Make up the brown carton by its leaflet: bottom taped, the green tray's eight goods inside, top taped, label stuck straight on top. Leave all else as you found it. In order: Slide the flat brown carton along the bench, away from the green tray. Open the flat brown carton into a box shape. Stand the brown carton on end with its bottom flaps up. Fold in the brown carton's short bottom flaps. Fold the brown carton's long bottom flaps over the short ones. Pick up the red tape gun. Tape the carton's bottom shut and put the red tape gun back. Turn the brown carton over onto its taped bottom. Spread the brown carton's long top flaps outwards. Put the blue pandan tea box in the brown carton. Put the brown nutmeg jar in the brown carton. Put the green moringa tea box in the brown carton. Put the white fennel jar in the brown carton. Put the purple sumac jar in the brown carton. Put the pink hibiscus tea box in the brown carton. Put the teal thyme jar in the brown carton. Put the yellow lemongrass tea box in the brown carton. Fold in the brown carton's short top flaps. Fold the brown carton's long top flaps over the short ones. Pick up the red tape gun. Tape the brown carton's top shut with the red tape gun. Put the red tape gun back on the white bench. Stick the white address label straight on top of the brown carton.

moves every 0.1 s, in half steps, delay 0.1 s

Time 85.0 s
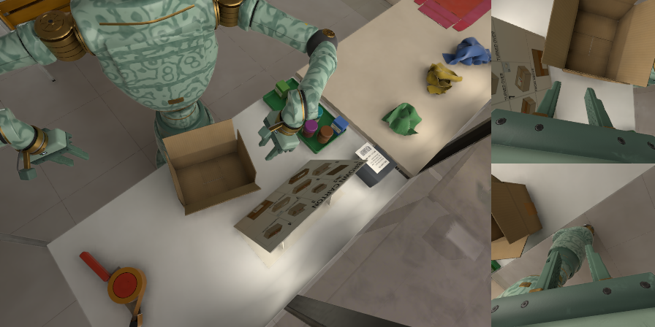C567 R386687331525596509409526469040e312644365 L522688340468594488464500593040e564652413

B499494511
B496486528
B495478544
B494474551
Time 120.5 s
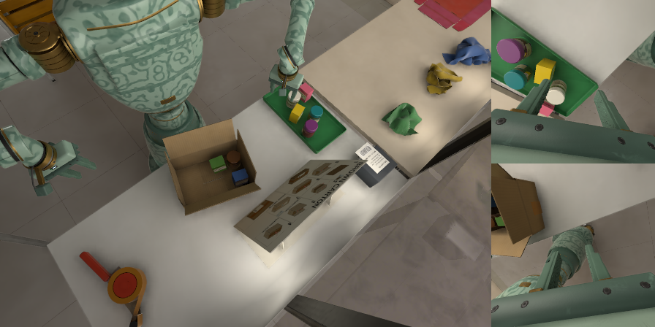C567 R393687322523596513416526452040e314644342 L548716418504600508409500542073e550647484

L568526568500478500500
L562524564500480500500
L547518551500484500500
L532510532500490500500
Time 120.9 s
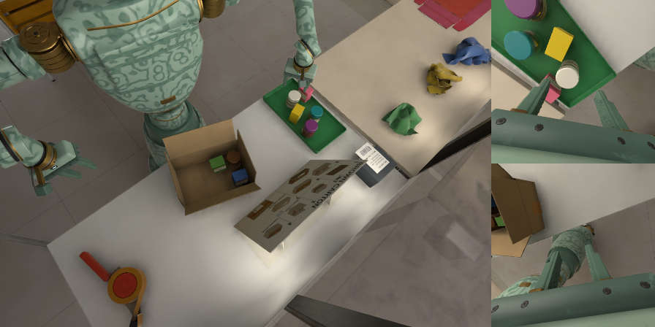C567 R393687322523596513416526452040e314644342 L560721431502600509404500529073e546645493

L515504515500494500500
L504500504500498498500
hold
hold
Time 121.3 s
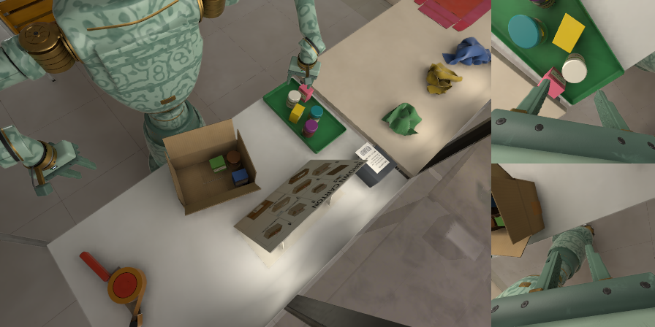C567 R393687322523596513416526452040e314644342 L563722433502600509403500525073e544644495

L500516498
L500534498
L500548498
L500556498500500500497
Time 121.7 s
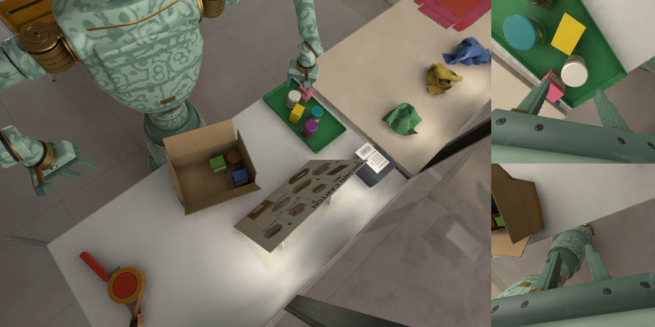C567 R393687322523596513416526452040e314644342 L563727433502600509403500525073e545645494

L498554498
L498548500
L500540500498500500497
L500530500
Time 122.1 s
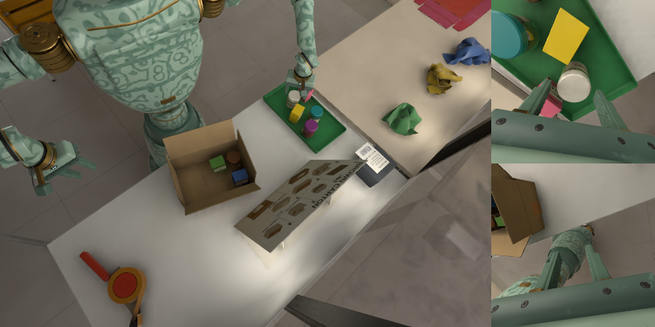C567 R393687322523596513416526452040e314644342 L563739433502600509403500525067e547647489

L500516500500500500497
hold
hold
L498498502500500500497
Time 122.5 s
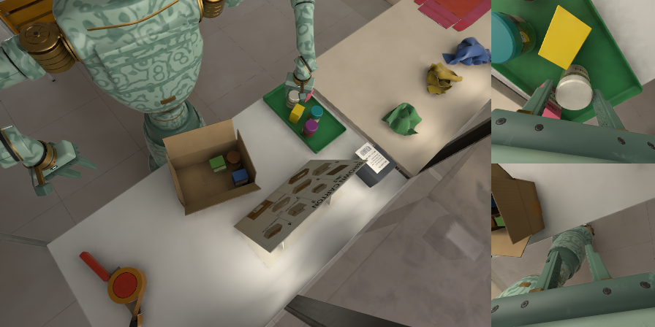C567 R393687322523596513416526452040e314644342 L563742433502600509403500525064e548648488

hold
L500500500500500500497
hold
L500500500500500500497
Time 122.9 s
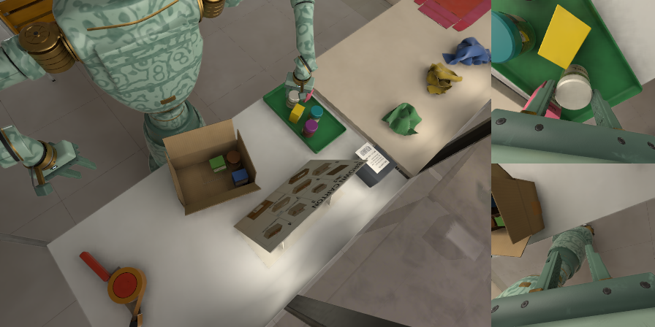C567 R393687322523596513416526452040e314644342 L563742433502600509403500525058e548648488

hold
L500498500500500500497
hold
hold
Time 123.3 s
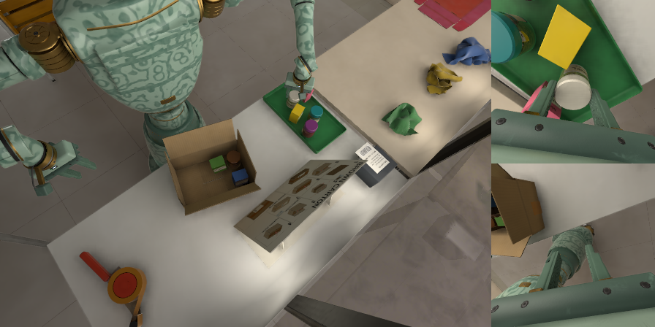C567 R393687322523597513416526452040e314644342 L563742433502600509403500525053e548648488

hold
L498482502
L500462502
L500436502
L498414500
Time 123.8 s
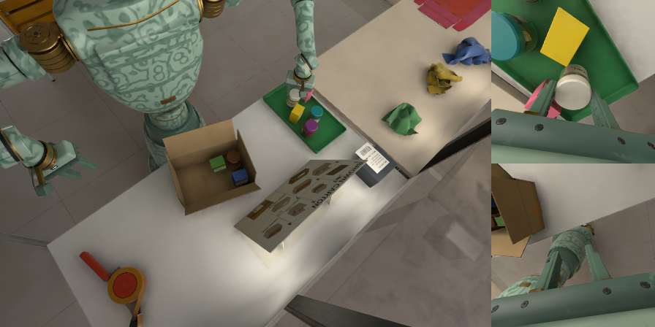C567 R394687322523597513416526452040e314644342 L563736433502600509403500525053e547646491

L494402494500502500500
L487402483500506500500
L468418460500512500500
L451440439500520500500
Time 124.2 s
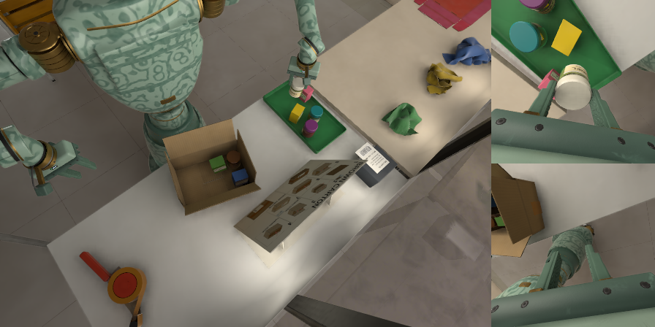C567 R393687322523597513416526452040e314644342 L561716430503600508404500528053e545643493

L440456424500524500500
L437462420500526500500
L437464420500526500500e533508420
L437464420500526500500
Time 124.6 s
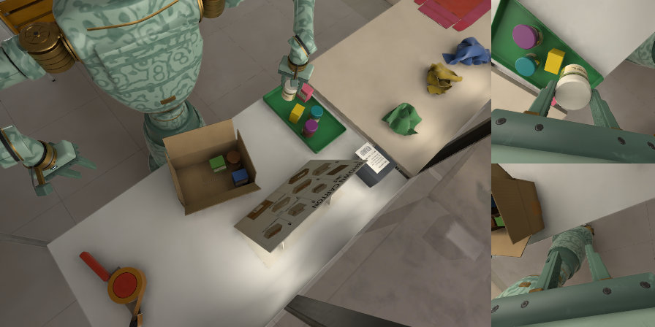C567 R393687322523597513416526452040e314644342 L550707416504600508410500543053e550646484

L437462420500526500500
L435466420500526502500
L437464420500524502500
L436464422500524500500
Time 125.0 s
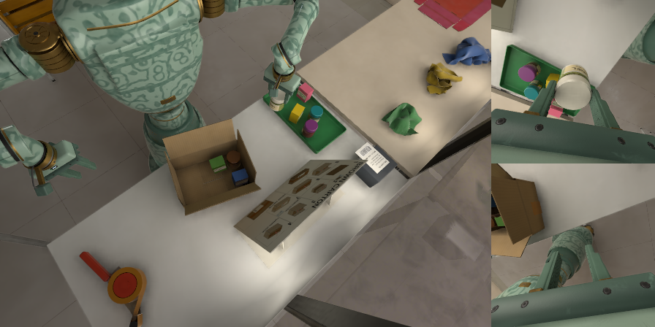C567 R393687322523597513416526452040e314644342 L536699398506600507420500560053e555646463

L436466422500526500500
L437466420500526500500
L435472418498524502500
L433480418498524502500
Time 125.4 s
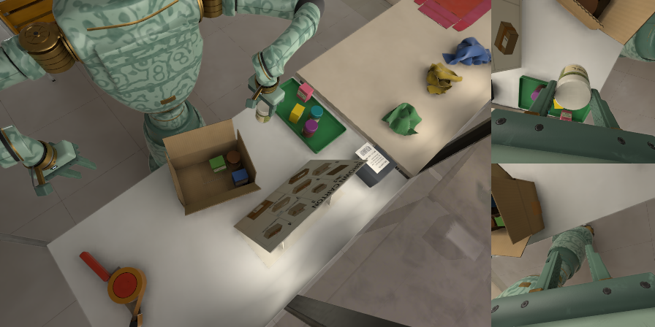C567 R393687322523597513416526452040e314644342 L520691378507600506435500576053e553642433

L433490418500522500500
L433498418500520500500
L433502416498518500500
L435504416498518500500
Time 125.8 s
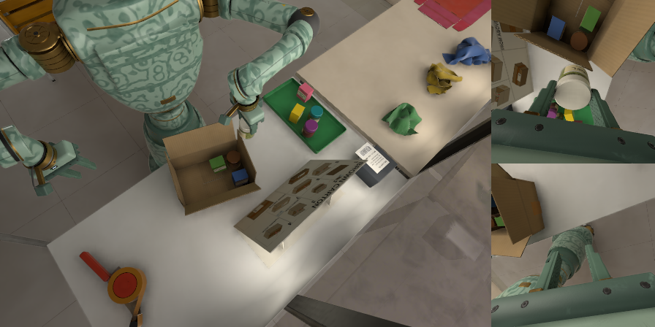C567 R393687322523597513416526452040e314644342 L507689362508600506447499585053e546640417

L435506416498520502500
L437510418498518502500
L446532429498514500500
L459558446498512500500
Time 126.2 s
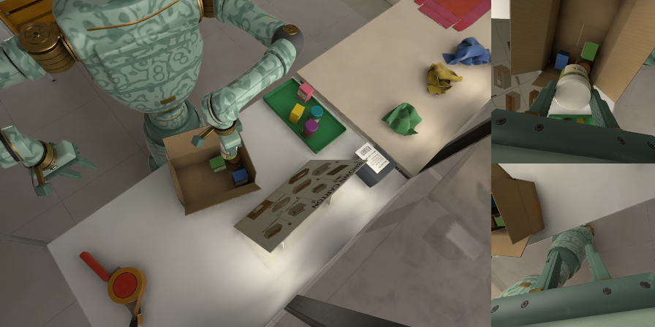C567 R393687322523597513416526452040e314644342 L493691343508600504459499591053e532639398

L480584469
L497600488e490570495
L504602496
L506594496
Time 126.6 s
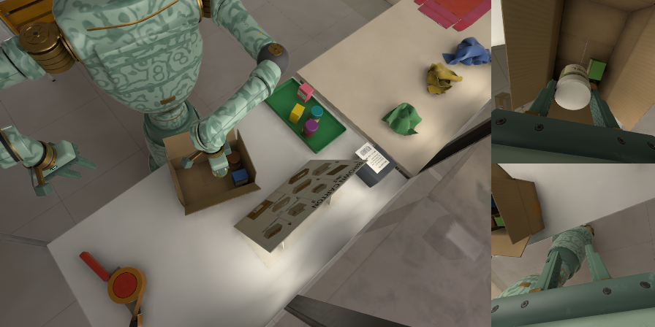C567 R393687322523597513416526452040e314644342 L487707335509600504464500593053e525649392

L506584496
L508574500
L514564505
L516554505
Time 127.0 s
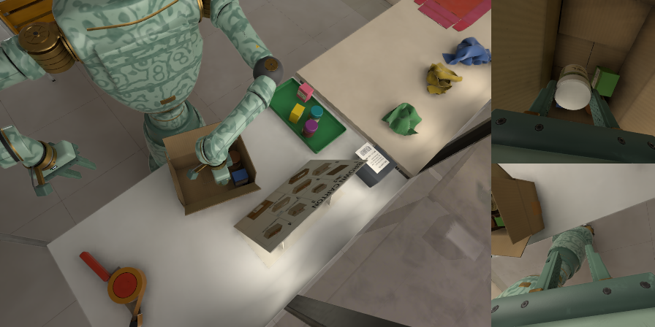C567 R393687322523596513416526452040e314644342 L488728335508600504464500593053e523663393

L514546505
L510540505
L504532502
L500524502500500500509
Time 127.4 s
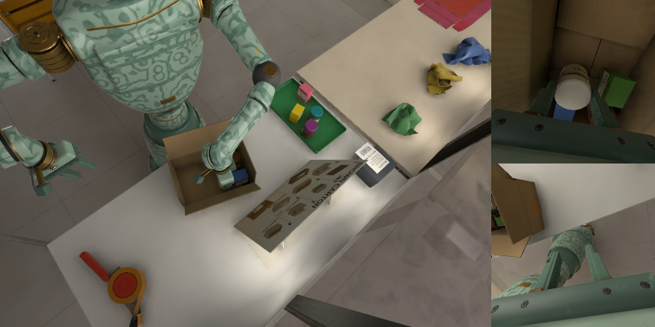C567 R393687322523596513416526452040e314644342 L491737335508600503464500593053e523667394

L500512502
hold
hold
hold
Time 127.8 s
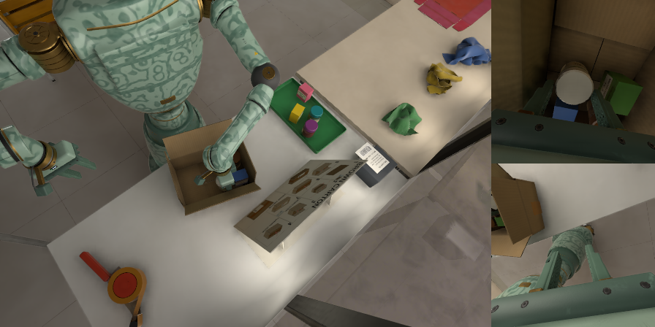C567 R393687322523596513416526452040e314644342 L491741336508600503464500593062e522669395

hold
L500482500
L498460500e508484500
L496434502
L494414502
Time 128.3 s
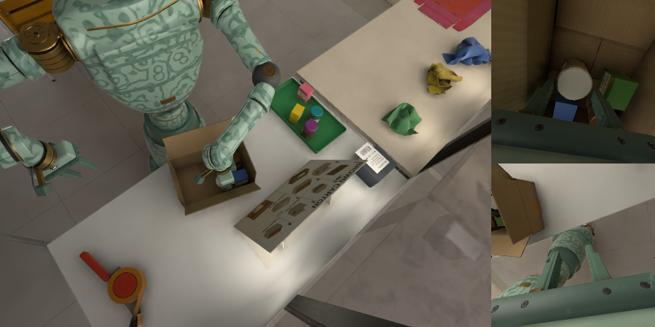C567 R393687322523596513416526452040e314644342 L491737336508600503464500593062e523667395

L490402501
L490396503
L497396510
L511404519500498502506
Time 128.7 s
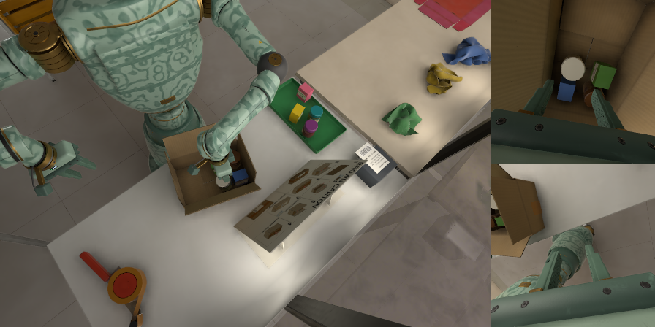C567 R393687322523596513416526452040e314644342 L489716336508600503464500593062e526655393

L542434535500494504500e546470539
L571466550498490506505e564494564
L587490559498488506500e570504578
L589500561498486506503e563506582
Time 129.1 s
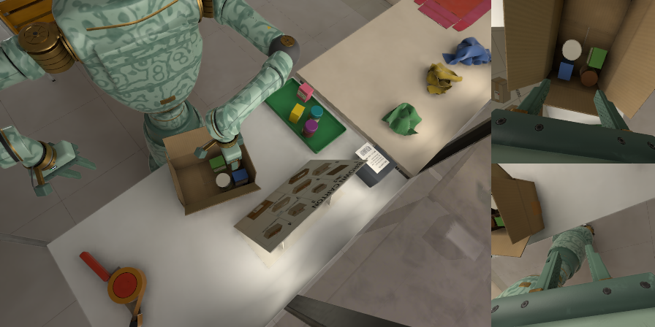C567 R393687322523596513416526452040e314644342 L500701344505600501459501591072e539647406

L589506559498488506500e555508585
L589510557500488506500e547510587
L587516559500488504500
L587522559498488504500
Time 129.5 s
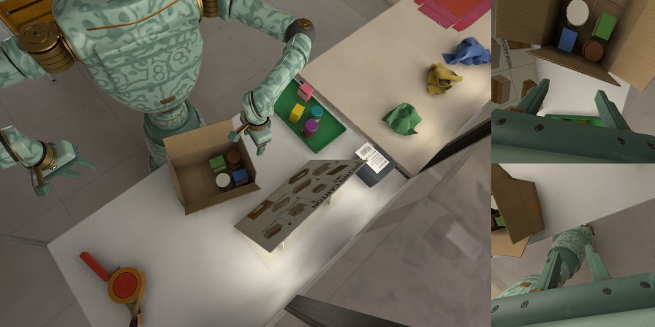C567 R393687322523596513416526452040e314644342 L517702356501600500452500588075e548649421

L587526557496488504500
L587528557496488504500
L585530557498488504500
L583528555498488504500
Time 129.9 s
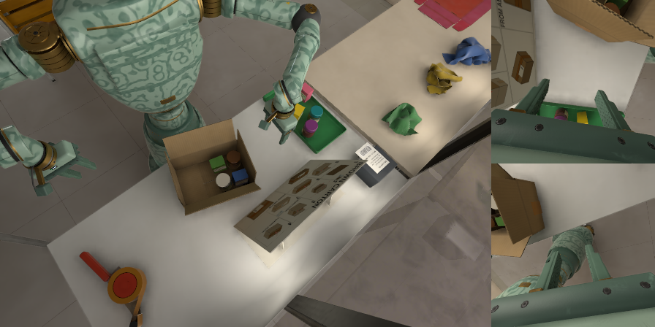C567 R393687322523596513416526452040e314644342 L536708368497600497444501583075e554651440

L583528555498490506500
L585528557496490506500
L587530557496488504500
L585528557498488504500
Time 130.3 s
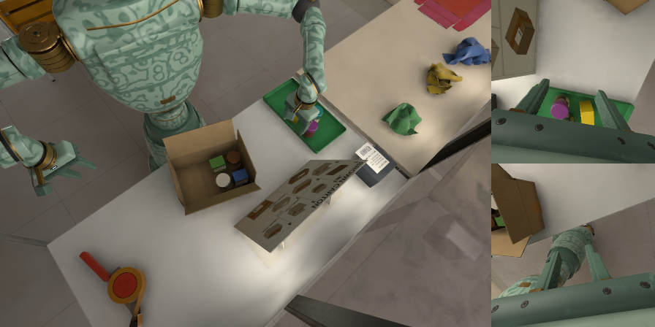C567 R393687322523596513416526452040e314644342 L557715382493600494436500577075e555653459

L583528555498488504500
L577526551496490504500
L560520540498492502500
L539512526498494500500
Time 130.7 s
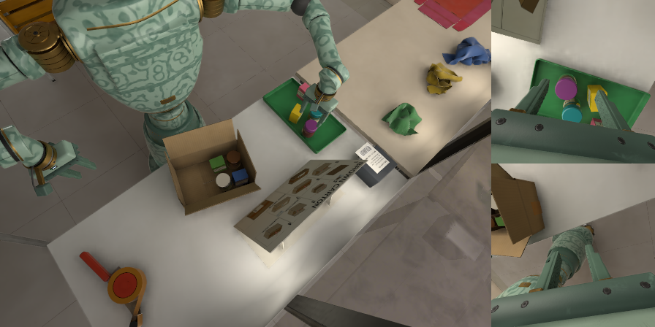C567 R394687322523596513416526452040e314644342 L574721394490599491430500572075e554653466

L517506513
L504500504
hold
hold
L498516498
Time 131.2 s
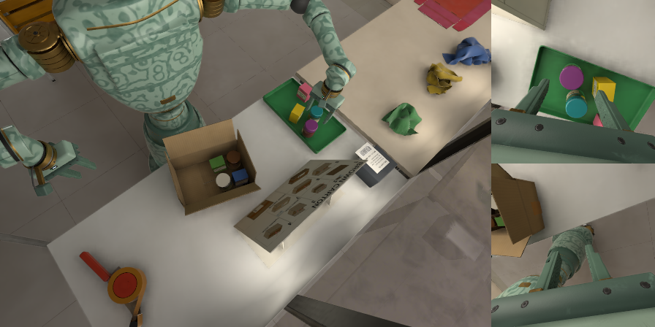C567 R393687322523596513416526452040e314644342 L577722396491599490429500570075e554653467

L498532496
L498548496
L498556496500500500497
L498556496
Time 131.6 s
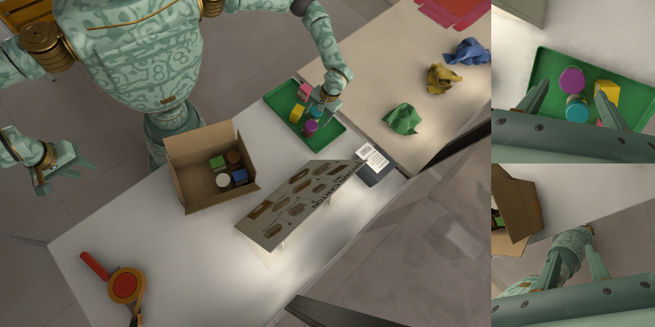C567 R393687322523596513416526452040e314644342 L577729396491599490429500570075e554655465

L500548498500500500497
L500540500
L500530502500500500497
L500516500
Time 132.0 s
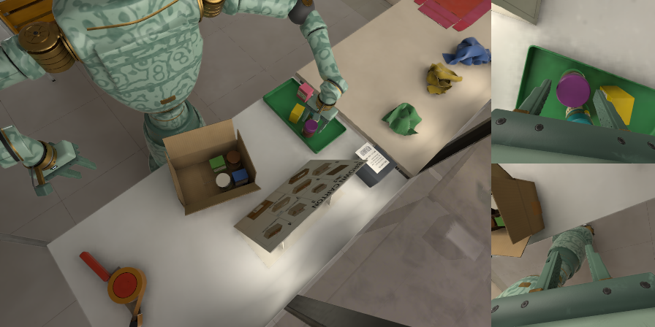C567 R393687322523596513416526452040e314644342 L577740395490599490429500570070e554660462

hold
hold
L498498502500500500497
hold
